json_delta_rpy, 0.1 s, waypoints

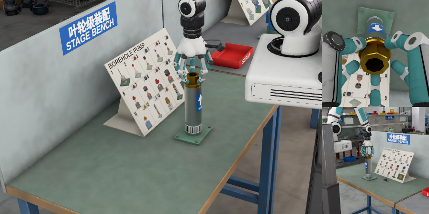R 386 -96 238, 0 0 -100, 84 54 0, 56, tips 0 -36 147, 34 -11 146, 21 29 146, -21 29 147, -34 -11 146. Base. Camera 14 1334 951, 28 -82 -49, -95 -30 -5

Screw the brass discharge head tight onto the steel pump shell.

{"arm": {"position": {"x": -0.1, "y": 0.3, "z": -0.2}, "rotation": {"roll": -0.3, "pitch": -0.3, "yaw": 26.0}, "grip": 0.36, "thumb": {"thumb_x": 0.0, "thumb_y": 0.1, "thumb_z": 0.0}, "index": {"index_x": -0.3, "index_y": 0.0, "index_z": 0.0}, "middle": {"middle_x": 0.1, "middle_y": 0.1, "middle_z": -0.1}, "ring": {"ring_x": 0.0, "ring_y": -0.2, "ring_z": 0.1}, "little": {"little_x": -0.2, "little_y": 0.0, "little_z": -0.3}}, "base": {"forward": 0.0, "left": -0.8, "turn_left": 0.0}}
